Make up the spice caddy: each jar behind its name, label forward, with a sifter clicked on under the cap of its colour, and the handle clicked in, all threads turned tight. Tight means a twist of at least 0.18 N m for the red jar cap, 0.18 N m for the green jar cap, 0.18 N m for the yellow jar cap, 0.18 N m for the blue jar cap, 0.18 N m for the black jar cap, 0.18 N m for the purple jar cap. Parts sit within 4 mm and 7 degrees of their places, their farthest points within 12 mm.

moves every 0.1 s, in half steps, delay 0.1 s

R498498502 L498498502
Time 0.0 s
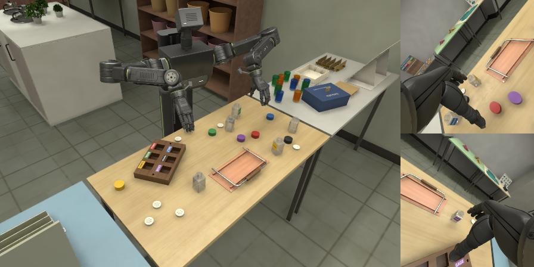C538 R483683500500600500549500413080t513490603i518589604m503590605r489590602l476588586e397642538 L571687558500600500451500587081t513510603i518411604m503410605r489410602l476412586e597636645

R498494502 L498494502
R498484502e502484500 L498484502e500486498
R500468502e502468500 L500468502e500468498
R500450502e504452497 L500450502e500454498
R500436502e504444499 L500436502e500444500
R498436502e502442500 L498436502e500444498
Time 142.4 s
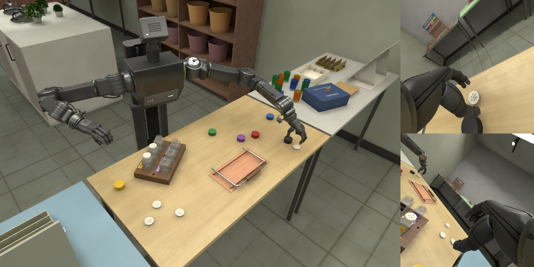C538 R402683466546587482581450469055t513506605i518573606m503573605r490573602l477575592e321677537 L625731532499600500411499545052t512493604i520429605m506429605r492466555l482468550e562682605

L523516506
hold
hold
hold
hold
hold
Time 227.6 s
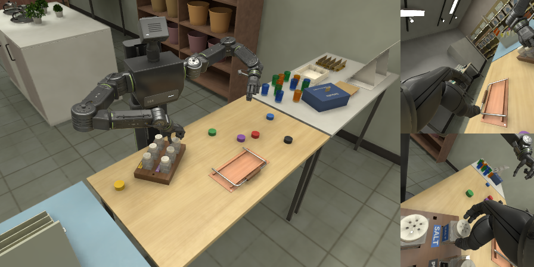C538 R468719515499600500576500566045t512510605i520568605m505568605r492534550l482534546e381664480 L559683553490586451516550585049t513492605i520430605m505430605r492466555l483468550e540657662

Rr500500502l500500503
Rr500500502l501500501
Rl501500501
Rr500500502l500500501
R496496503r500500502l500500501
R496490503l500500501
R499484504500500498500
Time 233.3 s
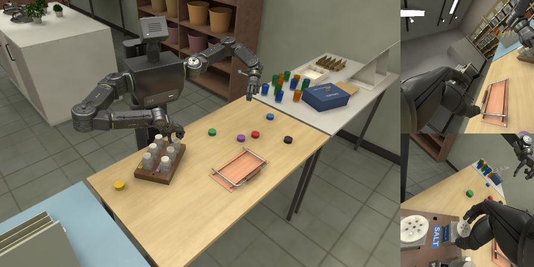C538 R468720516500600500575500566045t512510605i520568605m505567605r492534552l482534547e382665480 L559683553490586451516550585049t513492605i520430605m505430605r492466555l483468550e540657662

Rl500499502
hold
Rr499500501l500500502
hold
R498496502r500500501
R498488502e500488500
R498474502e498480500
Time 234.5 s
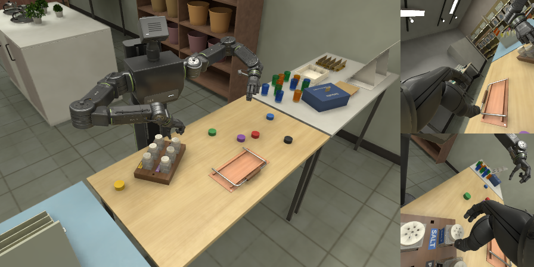C538 R468712516500600500576500566048t512509604i520570605m505569605r492534556l482533550e381660481 L559683553490586451516550585049t513492605i520430605m505430605r492466555l483468550e540657662

R498492500
hold
hold
hold
B499499500
B493494500
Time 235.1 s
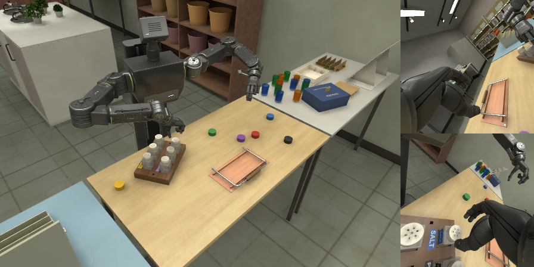C538 R468711516500600500575500566048t512509604i520570605m505569605r492534556l482533550e381660481 L559683553490586451516550585049t513492605i520430605m505430605r492466555l483468550e540657662

B482484500
B470474499
B463468499
B463468499
B469473500
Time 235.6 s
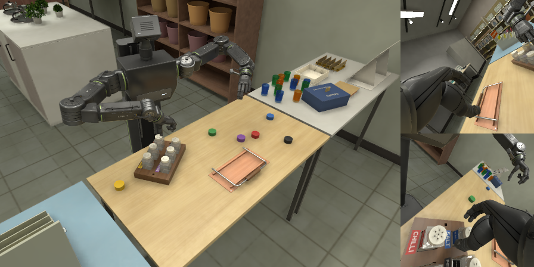C538 R448710523500600500576500565048t512509604i520570605m505569605r492534556l482533550e361660488 L539682561491586450516550585049t513492605i520430605m505430605r492466555l483468550e521657669

B481483500
hold
hold
R508502499
hold
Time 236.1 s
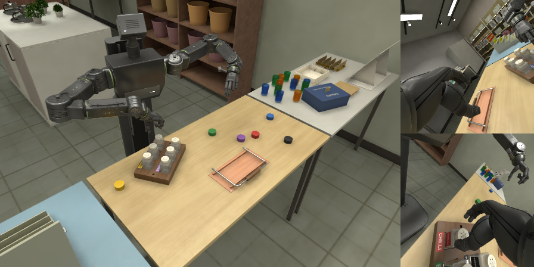C538 R444711524499600501576500565048t512509604i520570605m505569605r492534556l482533550e356660490 L535684562490587451516550585049t513492605i520430605m505430605r492466555l483468550e516657670

hold
hold
hold
hold
hold
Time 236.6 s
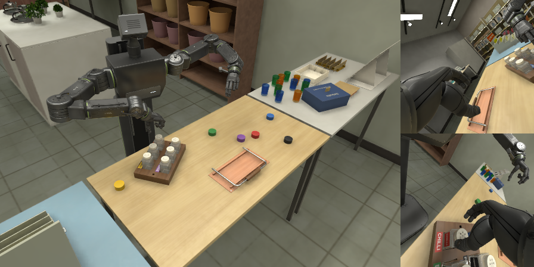C538 R443711525500600500576500565048t512509604i520570605m505569605r492534556l482533550e356660490 L534683562490586451516550585049t513492605i520430605m505430605r492466555l483468550e515657671

hold
hold
R495490497t500496500i500505500m500505500
R492484489t500495500i500506500m500506500
R478486467500504500500
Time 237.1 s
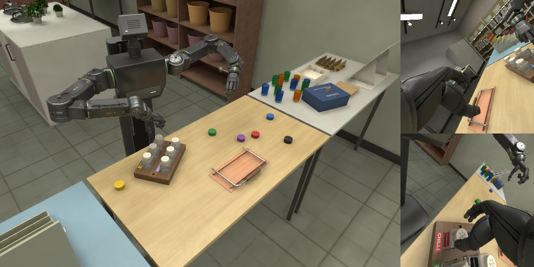C538 R443710524500600500576500565055t512506605i520574605m506573605r492534556l482533550e356660490 L535683562490586451516550585049t513492605i520430605m505430605r492466555l483468550e515657671

R463494441500506500500
R447506414500508500500
R435514392500510500500
R428518378500512500500e427516525
R425520371498512500500
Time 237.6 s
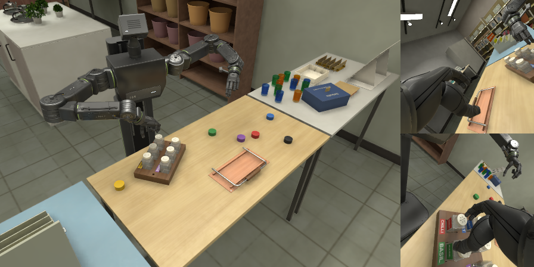C538 R435710510500600501579500562059t512504605i520575605m506575605r492534556l482533550e343663493 L534683562490586451516550585049t513492605i520430605m505430605r492466555l483468550e515657671

R425520369498512500500
R423520369498514500500
R423522369498514500500
R423524371498514500500e479512510
R425536373498512500500e492512503
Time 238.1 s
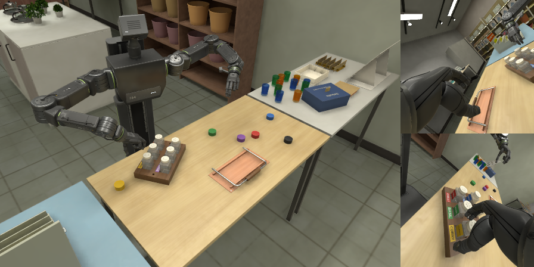C538 R419715481500600501584499554059t512504605i520575605m506575605r492534556l482533550e334667497 L534683562490586451516550585049t513492605i520430605m505430605r492466555l483468550e515657671

R431548382498512500500
R443566404
R460574432498506500500
R477570461
R489554482
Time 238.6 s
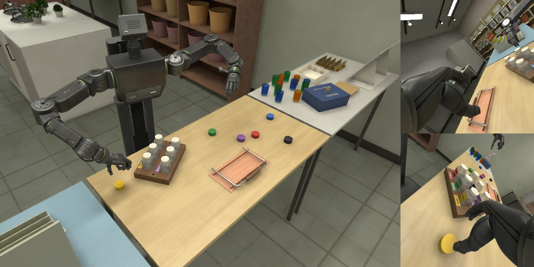C538 R409727462501600501587499549059t512504605i520575605m506575605r492534556l482533550e335671496 L534683562490586451516550585049t513492605i520430605m505430605r492466555l483468550e515657671

R495532495
hold
hold
hold
hold
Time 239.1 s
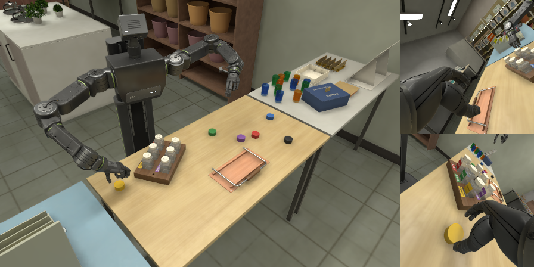C538 R409731462500600500587500549059t512504605i520575605m506575605r492534556l482533550e336673496 L534683562490586451516550585049t513492605i520430605m505430605r492466555l483468550e515657671

R500508500
R500518500
R500534500
R498546502t500503500i500497500m500497500
R498546502t500509500i500492500m500492500
R498538502t500512500i500488500m500488500e510508496
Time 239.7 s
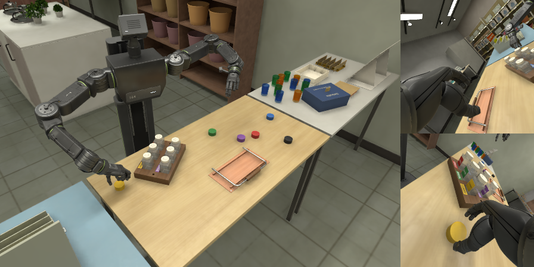C538 R409737461500600500587500549056t512505605i520574605m505574605r492534556l482533550e337675496 L534683562490586451516550585049t513492605i520430605m505430605r492466555l483468550e515657671

R498524502t500504500i500498500m500498500
Rt501518497i499492499m500492498r500500498l500500499
Rt503532490i498485497m499485495l500500498
R500500500t505540483i498478495m499479493r500500497l501500498
Rt504538484l501500498
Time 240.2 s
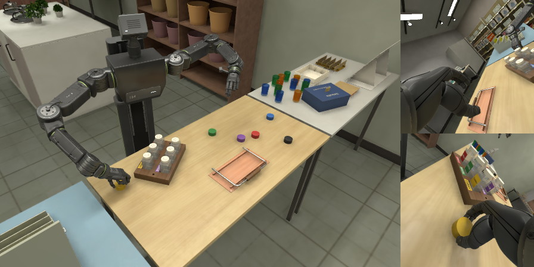C538 R409741462500600500587500549037t513517604i520566605m505566604r492534554l482533548e338676496 L534683562490586451516550585049t513492605i520430605m505430605r492466555l483468550e515657671

Rt504539483i498476494m500478493r500500498l501500498
Rt503535486i498478495m500480494r500500498l500500498
Rt503529490i498482497m500484496r500500498l500500498
Rt502522494i498487498m500488497r500500498l500500498
Rt502516496i498490498m500491498r500500498
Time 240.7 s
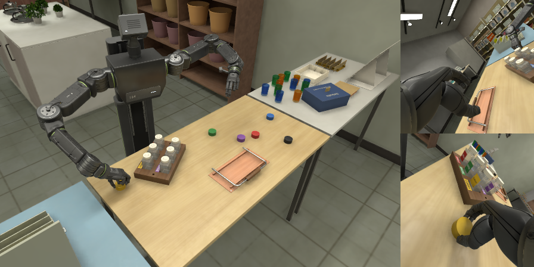C538 R409741461500600500587500549037t512516604i520566605m506565605r492533550l482533545e338676496 L534683562490586451516550585049t513492605i520430605m505430605r492466555l483468550e515657671

Rt501511498i499493499m500493499r500500498l500501498
Rt501508498i499495499m500495499r500501498
R498494502t501510498i499494499
R498486502t502516497i499492499m500492498l500501500
R505468507500496500500t502525494i499487498m499488497r499501500
R517450515500488500500t503533489i498483496m499484495
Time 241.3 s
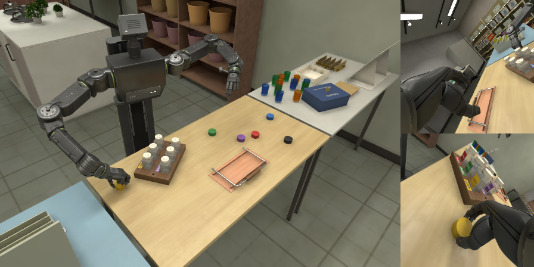C538 R409740462500600500587500549038t512515604i520565605m505565605r492534548l482534543e338675496 L534683562490586451516550585049t513492605i520430605m505430605r492466555l483468550e515657671

R533434529500478500500r499501499
R550422544500464500500i498482496m500484495r500501499
R563414558500456500500t503530491i498483497m500485496r500501499l500501499
R572408565500448500500t503527492i499485497m500486496e555462476
R575406568500446500500t502523494i499488498m500489497e569446476
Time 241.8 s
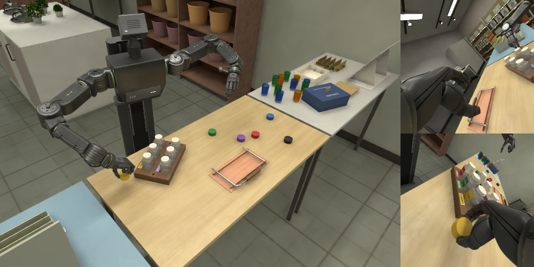C538 R417726469500600500576500565036t512515604i520565605m505564605r491536547l482535543e343670493 L534683562490586451516550585049t513492605i520430605m505430605r492466555l483468550e515657671

R577404570500444500500t502518496i499490498m500491498e581428476
R574410566500446500500t501514498i499492499m501493499e582418484
R567420561500452500500t501512498i499494499m501495499e581420490
R556440553500458500500t501511498e574434495
R544464541500468500500t501514497i499493499m500494498
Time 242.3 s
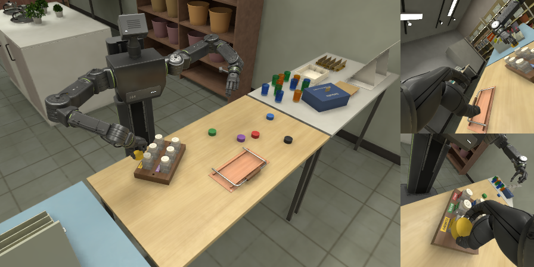C538 R432708482500600499547500588038t512514604i520565605m506565605r491536547l482536543e358655490 L535683562490586451516550585049t513492605i520430605m505430605r492466555l483468550e515657671

R529490529502476500500t502520496i499490499m500491498
R517512517502486500500t502527493i498486498m499487497
R508518509t503529492i498485497m499486496
R501514504t503528492
Rt502526493i499486497m500488496
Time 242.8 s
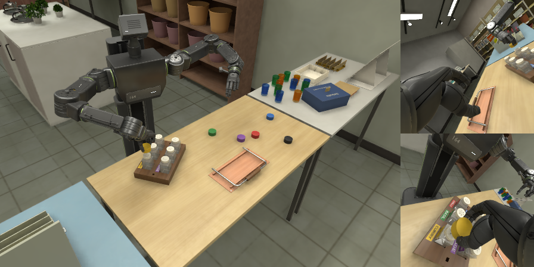C538 R438708487500600500535500594037t512515604i520565605m505564605r491536547l482536543e364654489 L535683562490586451516550585049t513492605i520430605m505430605r492466555l483468550e515657671

Rt502523494i499488498m500489497
Rt502521495i499490498m501491497
Rt502518496i498491498m500492498
Rt501516497i498492499m500493499
Ri499492499m500493498
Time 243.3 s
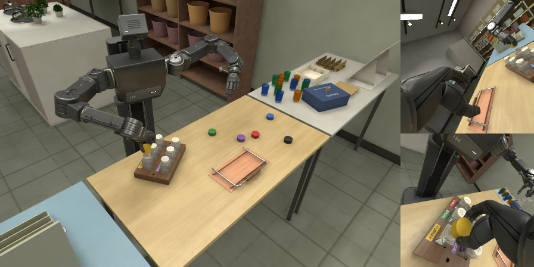C538 R438708487500600500535500594037t512515604i520565605m505565605r491536547l482536543e364655489 L535683562490586451516550585049t513492605i520430605m505430605r492466555l483468550e515657671

hold
Rt501517497i499491499m500492498
Rt502519496i499490499m500491498
Rt502521495i499489498m500490497
R496500501
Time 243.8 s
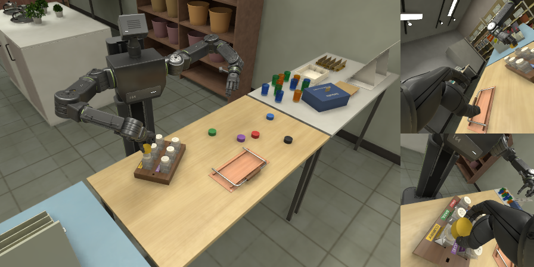C538 R438708487500600500535500594037t512515605i520565606m505565605r491536547l482536543e364655489 L535683562490586451516550585049t513492605i520430605m505430605r492466555l483468550e515657671

hold
hold
R496504503
R496512503
R496524503
R498534502
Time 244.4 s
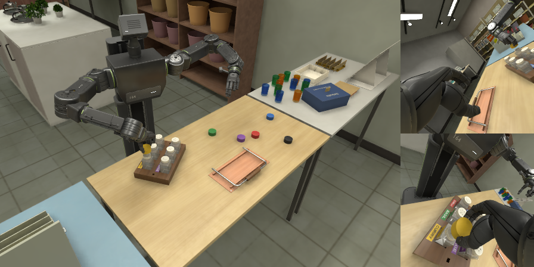C538 R438709487500600500535500594037t512515604i521565605m505564605r491536547l482536543e364656489 L535683562490586451516550585049t513492605i520430605m505430605r492466555l483468550e515657671

R498540502e508514497
R498540500
R498536500
R498528500
R498518500
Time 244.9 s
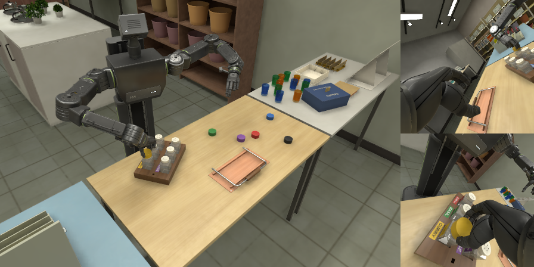C538 R438717487500600500535500594037t512515604i521565605m505564605r491536547l482536543e365659489 L535683562490586451516550585049t513492605i520430605m505430605r492466555l483468550e515657671

hold
hold
hold
R496502501500518500500
R496502501500538500500
